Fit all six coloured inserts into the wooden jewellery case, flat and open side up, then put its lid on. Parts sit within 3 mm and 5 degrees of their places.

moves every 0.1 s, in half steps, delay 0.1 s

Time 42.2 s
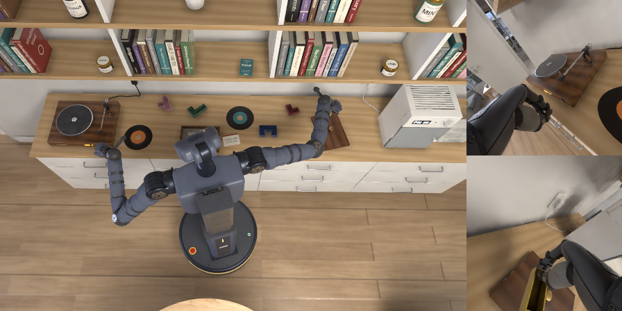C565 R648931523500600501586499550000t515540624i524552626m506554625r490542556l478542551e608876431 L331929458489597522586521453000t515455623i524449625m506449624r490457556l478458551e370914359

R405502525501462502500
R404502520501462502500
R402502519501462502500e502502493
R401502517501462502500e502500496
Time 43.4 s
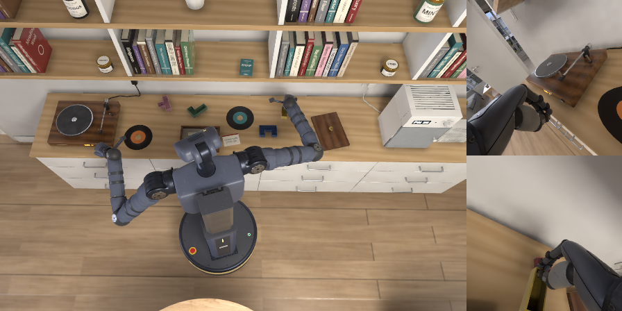C565 R581932530499600502518498598000t515540624i524552626m506554625r490542556l478542551e607879430 L331929458489597522586521453000t515455623i524449625m506449624r490457556l478458551e370914359

R392500486500462503500
R392502483500462503500
R392500480501462502500
R391500476501462502500
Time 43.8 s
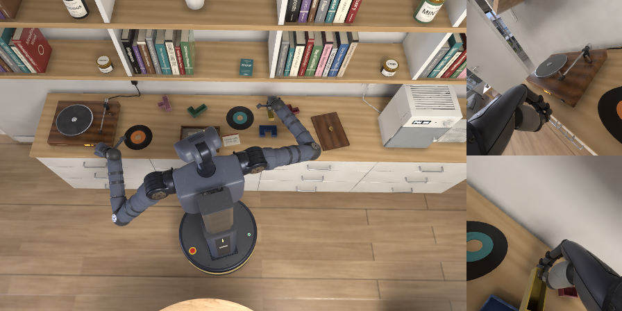C565 R557933527497600502489498599000t515540624i524552626m506554625r490542556l478542551e604884434 L331929458489597522586521453000t515455623i524449625m506449624r490457556l478458551e370914359

R393500472498462501500
R396498469498464501500
R396498466501464502500
R396500463501462502500
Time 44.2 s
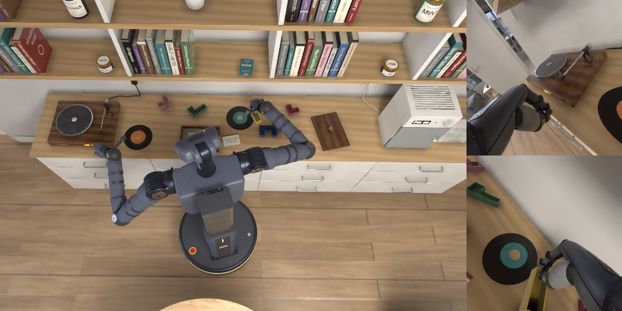C565 R536932521497600501465498594000t515540624i524552626m506554625r490542556l478542551e600889438 L331929458489597522586521453000t515455623i524449625m506449624r490457556l478458551e370914359

R398500459500462503500
R399498458500464503500
R400498455498464501500
R400498452498464501500
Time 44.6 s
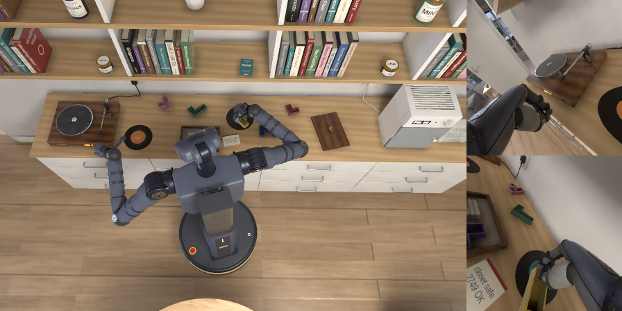C565 R514932512495600501440497580000t515540624i524552626m506554625r490542556l478542551e593897443 L331929458489597522586521453000t515455623i524449625m506449624r490457556l478458551e370914359

R403500450501464502500
R406500447501462502500t503515495
R406498444498462501500
R406498441498464501500
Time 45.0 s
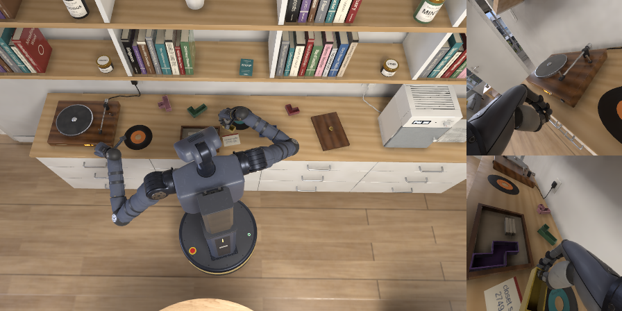C565 R492932501495600499420496560000t515540624i524552626m506554625r490542556l478542551e582904450 L331929458489597522586521453000t515455623i524449625m506449624r490457556l478458551e370914359

R408500440498464501500
R409502439498462501500
R412504436500462503500
R420508439501464502500
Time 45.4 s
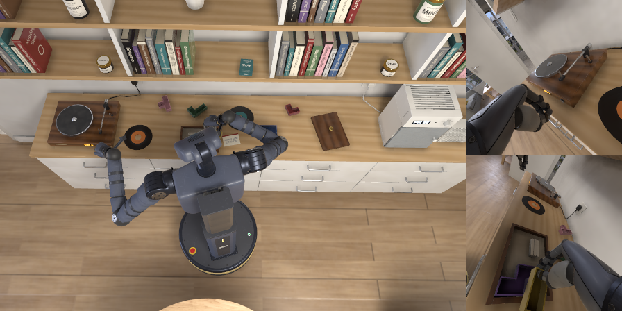C565 R472932488495600497407497536000t515540624i524552626m506554625r490542556l478542551e569910456 L331929458489597522586521453000t515455623i524449625m506449624r490457556l478458551e370914359

R433516447500470500500
R454524463498480501500
R480532483
R497530497
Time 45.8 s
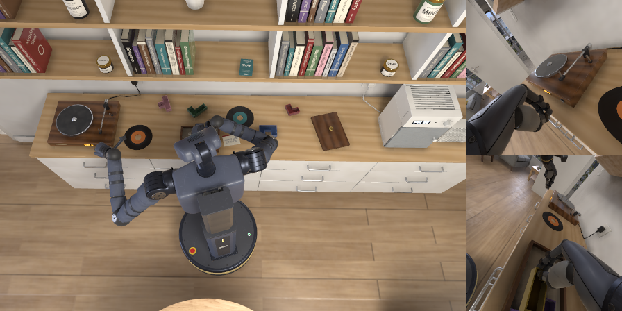C565 R457937476495600496401496514000t515540624i524552626m506554625r490542556l478542551e557915458 L331929458489597522586521453000t515455623i524449625m506449624r490457556l478458551e370914359

R503520500
hold
R500502500
hold
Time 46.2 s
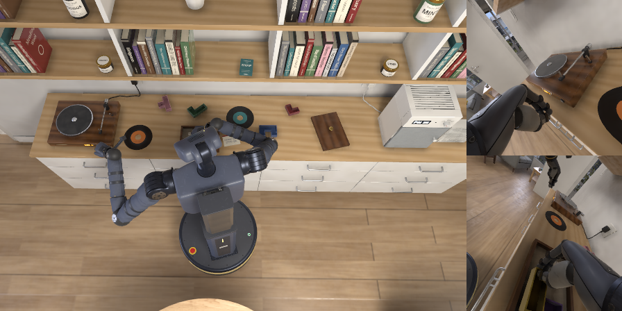C565 R457940476495600496401496514000t515540624i524552626m506554625r490542556l478542551e558915457 L331929458489597522586521453000t515455623i524449625m506449624r490457556l478458551e370914359

hold
hold
R500504497502498499500
R500506494503496500500
R500508494
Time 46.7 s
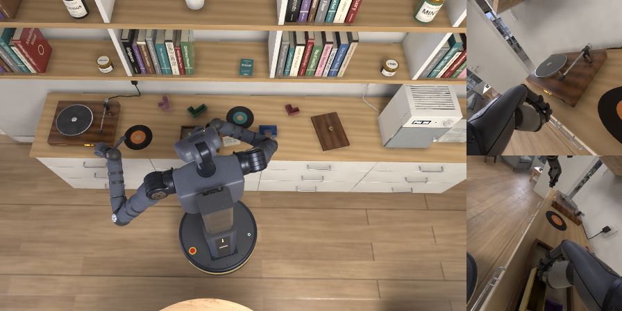C565 R457941475495600497401495512000t515540624i524552626m506554625r490542556l478542551e558915457 L331929458489597522586521453000t515455623i524449625m506449624r490457556l478458551e370914359

R500508497
R500508500
R500506500
R500506503
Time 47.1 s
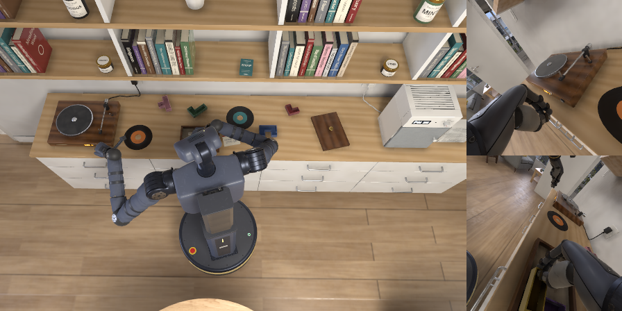C565 R457943475495600497401495512000t515540624i524552626m506554625r490542556l478542551e558916456 L331929458489597522586521453000t515455623i524449625m506449624r490457556l478458551e370914359

R501508507
R500510506
R500512503
R503518497
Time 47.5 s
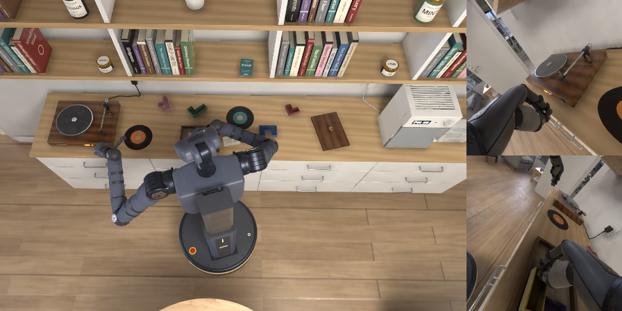C565 R457945476495600497401495512000t515540624i524552626m506554625r490542556l478542551e558916456 L331929458489597522586521453000t515455623i524449625m506449624r490457556l478458551e370914359

R506524495500498500500
R505516496
hold
R500500500
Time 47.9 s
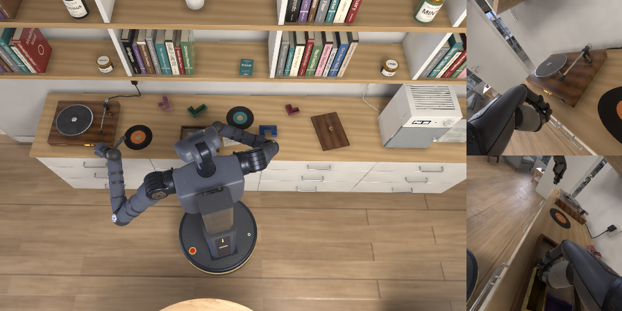C565 R458948475495600497401495511000t515540624i524552626m506554625r490542556l478542551e559917454 L331929458489597522586521453000t515455623i524449625m506449624r490457556l478458551e370914359

hold
Rt502512496i499494498m499495498
R500502500t501504499i500498499m500498499
R500504500t500499500i500501500m500501500
R500504500t500498500i500502500m500502500
R500502500t500497500i500503500m500503500
R500502500t500496500i500504500m500504500
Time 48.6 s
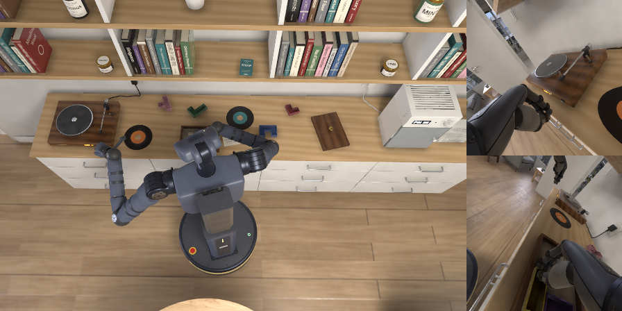C565 R458949475495600497401495511002t515538625i524554626m506556625r490542556l478542551e559917454 L331929458489597522586521453000t515455623i524449625m506449624r490457556l478458551e370914359

Rt500496500i499506500m500504500r500500503l501498503
Rr500499503l500499503
Rm500501500r500498507l500499504
R500498500r500499504l500499502
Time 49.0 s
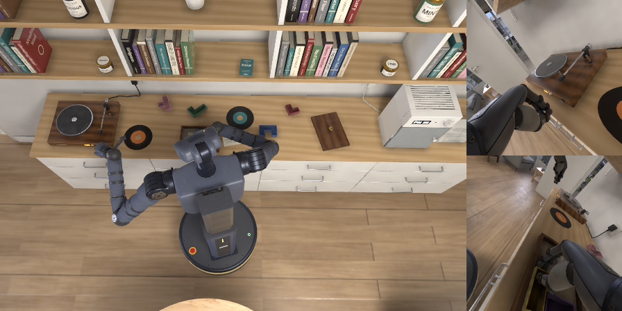C565 R458949475495600497401495511011t515534625i524559626m506560625r490542558l478541553e559917454 L331929458489597522586521453000t515455623i524449625m506449624r490457556l478458551e370914359

R500492500r500499503l501497504
R500484500r500500502l501498503
R504464505500502500500l501499503
R512444511500506500500r500500502
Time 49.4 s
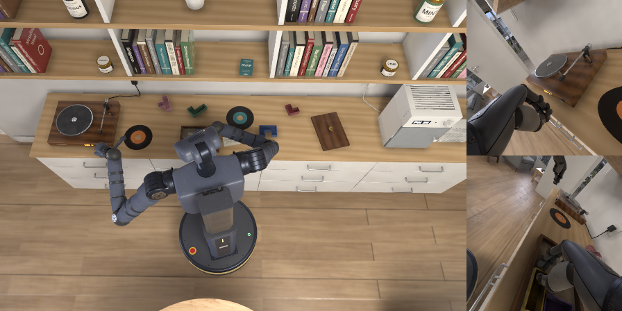C565 R458948475495600497401495511012t515534624i523560626m506560625r490540563l479538557e559917455 L331929458489597522586521453000t515455623i524449625m506449624r490457556l478458551e370914359

R532442530500518500500r500500502
R552450550499530498500l500501501
R563464559499536498500
R564478561502536499500r500500501
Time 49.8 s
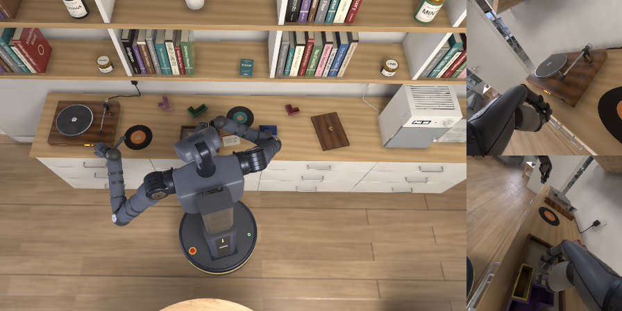C565 R466935483495600497404495527012t515534624i523560626m506560625r490541565l479539559e566911457 L331929458489597522586521453000t515455623i524449625m506449624r490457556l478458551e370914359

R564490558502536499500
R566496557500536500500
R567500556499536498500
R569500554500536497500
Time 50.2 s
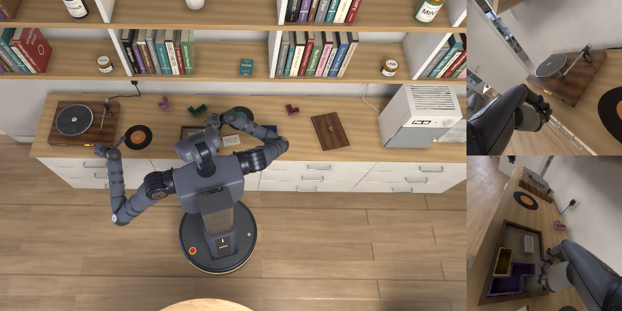C565 R479933495494600499413496550012t515534624i523560626m506560625r490540566l479539559e573909454 L331929458489597522586521453000t515455623i524449625m506449624r490457556l478458551e370914359

R570500553502536499500
R569500551502536499500
R569500549500536497500
R571500547499538498500
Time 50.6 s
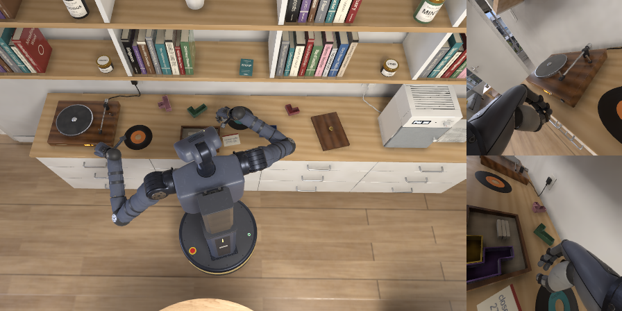C565 R495933508495600500433497574012t515534624i523560626m506560625r490540566l479539559e582905450 L331929458489597522586521453000t515455623i524449625m506449624r490457556l478458551e370914359

R573500547500538500500e521492482
R574502545502536499500e518494481
R575500540500536497500
R574500539499536498500
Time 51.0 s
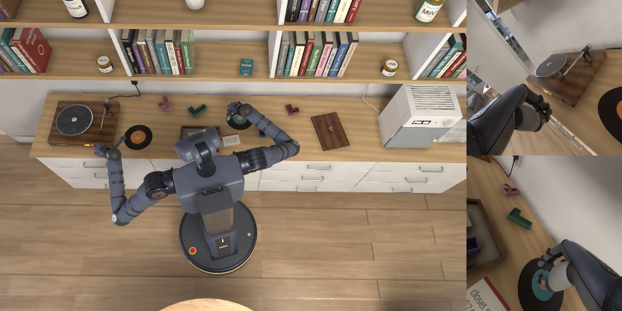C565 R511933518496600501456497590012t515534624i523560626m506560625r490540566l479539559e586902447 L331929458489597522586521453000t515455623i524449625m506449624r490457556l478458551e370914359

R574500536499536498500
R574500536500536497500
R574498533502536499500
R577500531502536499500
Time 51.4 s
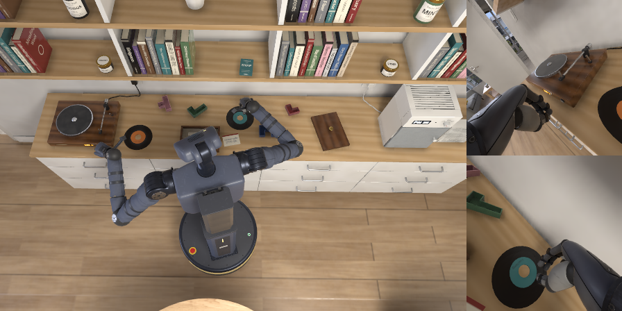C565 R528933527497600502482498598012t515534624i523560626m506560625r490540566l479539559e589900445 L331929458489597522586521453000t515455623i524449625m506449624r490457556l478458551e370914359

R576500529499536498500
R575500528499536498500
R575500525499536498500
R577500521499536498500
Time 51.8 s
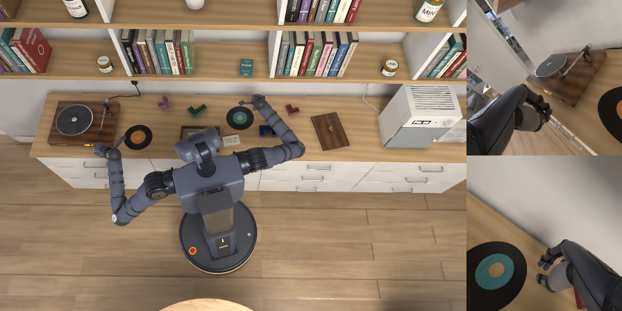C565 R545933533498600502509499600012t515534624i523560626m506560625r490540566l479539559e591899444 L331929458489597522586521453000t515455623i524449625m506449624r490457556l478458551e370914359

R578500519500538497500
R577500518502538499500
R574500515500536500500
R574500515499536498500
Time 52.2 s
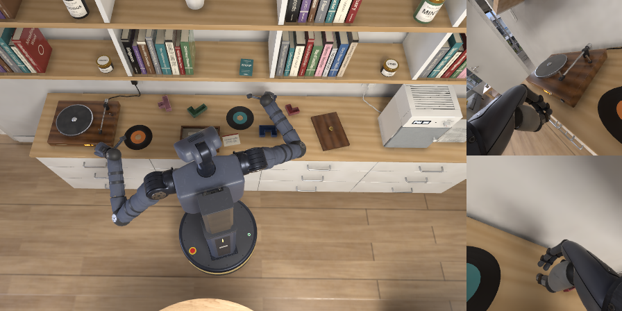C565 R562933537499600502537499593012t515534624i523560626m506560625r490540566l479539559e592898443 L331929458489597522586521453000t515455623i524449625m506449624r490457556l478458551e370914359

R574500512499536498500
R573500511499536498500
R573498508499536498500
R572498506500536500500
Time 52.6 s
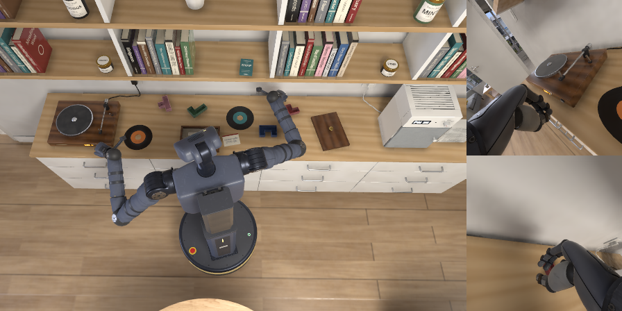C565 R578933540500600501561499580012t515534624i523560626m506560625r490540566l479539559e591898445 L331929458489597522586521453000t515455623i524449625m506449624r490457556l478458551e370914359

R572500503500536500500e502490509
R572502501499536498500
R571502499499536498500
R570506498499536498500
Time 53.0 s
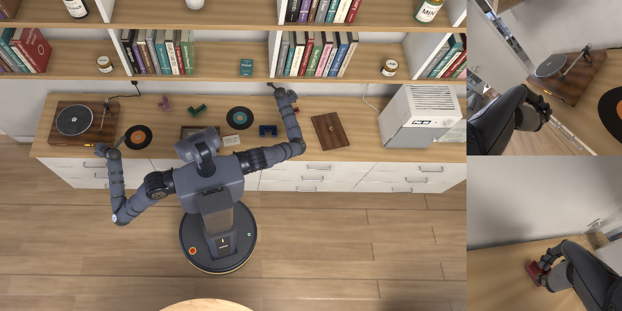C565 R592933541500600501578500563012t515534624i523560626m506560625r490540566l479539559e591896447 L331929458489597522586521453000t515455623i524449625m506449624r490457556l478458551e370914359

R568514496499536498500
R565524496500536500500
R553538494500530500500
R536546495499520498500
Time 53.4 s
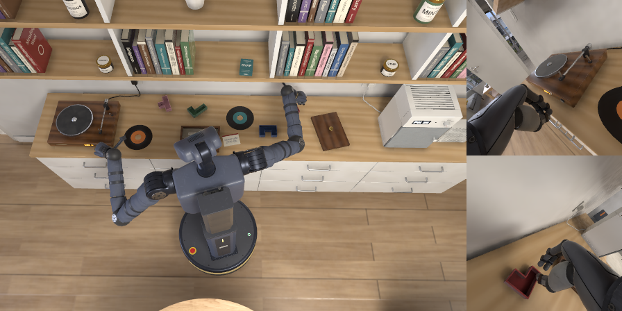C565 R607936540500600500592500539012t515534624i523560626m506560625r490540566l479539559e589896450 L331929458489597522586521453000t515455623i524449625m506449624r490457556l478458551e370914359

R519538497500510497500
R506522500
R500508500
hold
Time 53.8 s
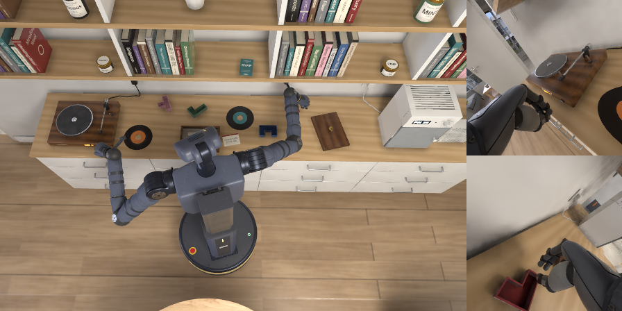C565 R612944540500600500595500530012t515534624i523560626m506560625r490540566l479539559e587898451 L331929458489597522586521453000t515455623i524449625m506449624r490457556l478458551e370914359

hold
R500514500
R498526501501500502500
R498530501
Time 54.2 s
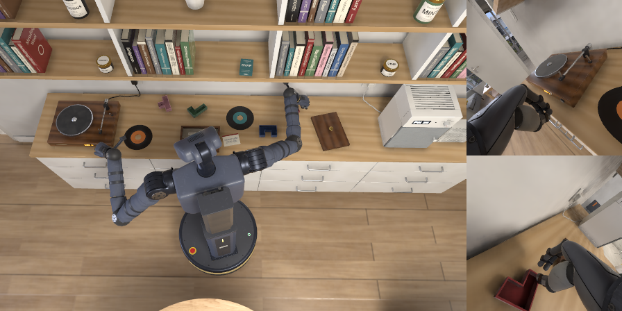C565 R612946540500600500595500530012t515534624i523560626m506560625r490540566l479539559e586899451 L331929458489597522586521453000t515455623i524449625m506449624r490457556l478458551e370914359

R500524500
R500520500
R500514500
hold
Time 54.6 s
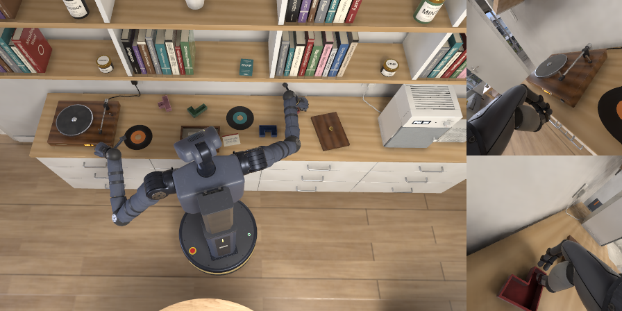C565 R612951540500600500595500530012t515534624i523560626m506560625r490540566l479539559e585900451 L331929458489597522586521453000t515455623i524449625m506449624r490457556l478458551e370914359

R500502500
hold
hold
Rt500505500i500494500m500496500
Rm500495500
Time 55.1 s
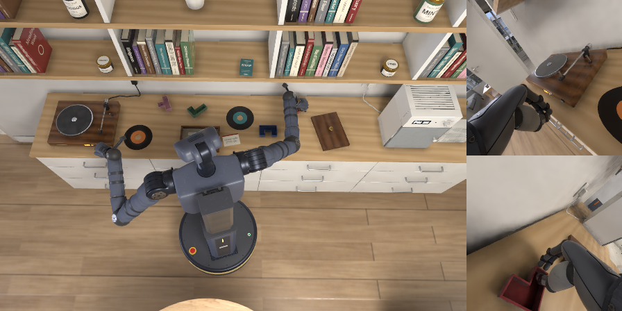C565 R612952540500600500595500530010t515534625i523559626m506559625r490540566l479539559e585901451 L331929458489597522586521453000t515455623i524449625m506449624r490457556l478458551e370914359

Rt500506500i500493499m500495500
Rt500505500i500494499m500495500
Rt500505500i500497500m500495500
Rt501504498i499497499m500499499
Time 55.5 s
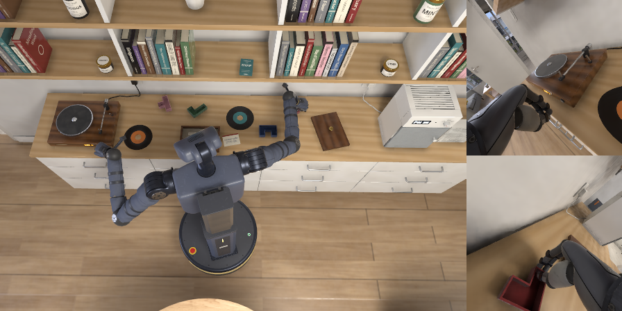C565 R612952540500600500595500530000t515539625i524554626m506554626r490540566l479539559e585901451 L331929458489597522586521453000t515455623i524449625m506449624r490457556l478458551e370914359

Rt501511495i499495497m499497497r500500498l500500498
R500492500t502516493i498492496m499494496r500500497
R500478500t502516494l501500497
R500454500r500500497
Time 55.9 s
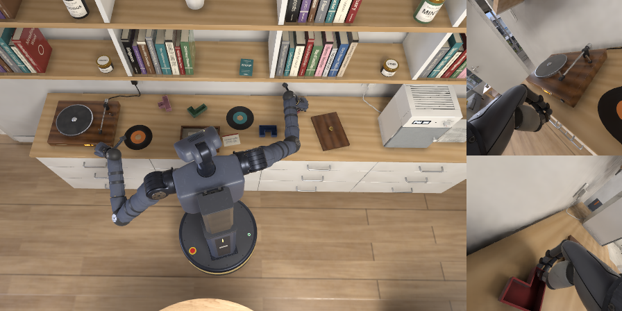C565 R612950540500600500595500530000t515540624i524553625m506554625r490540563l479539557e585900451 L331929458489597522586521453000t515455623i524449625m506449624r490457556l478458551e370914359

R500436500r500500497l501501498
R500432500l500500498
R500442500498500501500r499500497l500500498e515476505
R500466500
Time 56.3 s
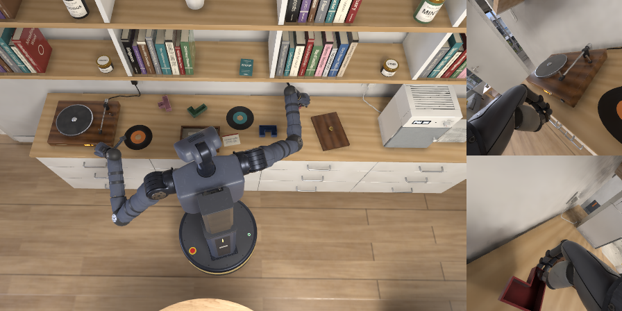C565 R612938540500600501595500530000t515540624i524553625m506554625r491540561l479540555e588897451 L331929458489597522586521453000t515455623i524449625m506449624r490457556l478458551e370914359

R500488500r500501497l500501498
hold
hold
R492496497500494500500r500501498l500501498
R478492493500488500500
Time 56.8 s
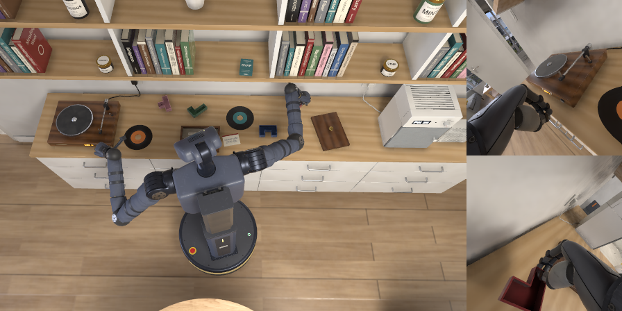C565 R612935540499600500595501531000t515540624i524553625m506554625r490541558l479541553e589895451 L331929458489597522586521453000t515455623i524449625m506449624r490457556l478458551e370914359

R463492488500478500500
R449494484500470500500t502514495r499501499
R440496483500466500500
R435498483500464500500
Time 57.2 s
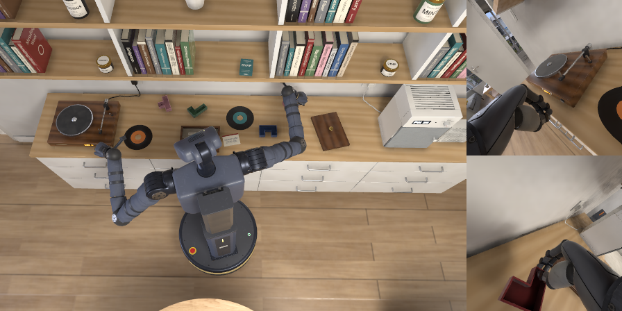C565 R604933538500600500590500545000t515540624i524553625m506554625r490542556l478542551e592896446 L331929458489597522586521453000t515455623i524449625m506449624r490457556l478458551e370914359

R435498483498464501500
R435498483498464501500
R433500484500464503500
R432500483501464502500e513494481
